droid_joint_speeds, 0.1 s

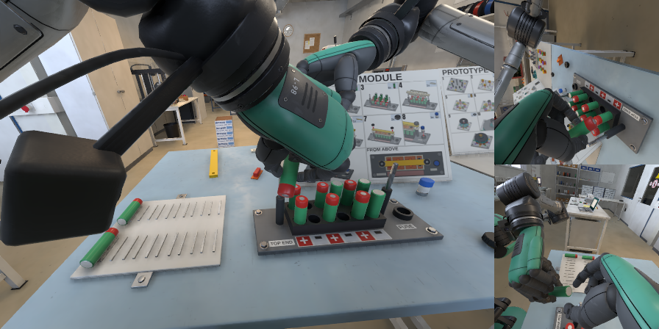R joints 123 27 -65 65 140 -97 -20, 521 -37 205, -50 20 -84, 8 98 19, 16, tips 15 25 124, 16 68 126, 6 43 74, -10 41 66, -21 39 60. L joints 134 38 -70 120 93 -74 -23, 474 -9 157, 67 9 -74, 8 98 20, 6, tips 15 -31 124, 15 -61 125, 7 -45 63, -10 -42 56, -22 -42 51. Torso joints 75. Base. Head 9 4. Camera 268 13 269, 89 15 -43, 14 -99 -6

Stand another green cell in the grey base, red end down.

[0.00, 0.00, 0.00, -0.01, 0.00, 0.00, -0.01, 0.84, 0.000, 0.000, 0.000, 0.000, 0.000, 0.000, 0.000, 0.000, 0.000, 0.000, 0.000, 0.000, 0.000, 0.000, 0.000, 0.05, -0.15, -0.01, -0.01, -0.11, 0.00, 0.05, 1.00, 0.000, 0.000, 0.000, 0.000, 0.000, 0.000, 0.000, 0.000, 0.000, 0.000, 0.000, 0.000, 0.000, 0.000, 0.000, 0.000, 0.000, 0.000, 0.00, 0.00, 0.00]
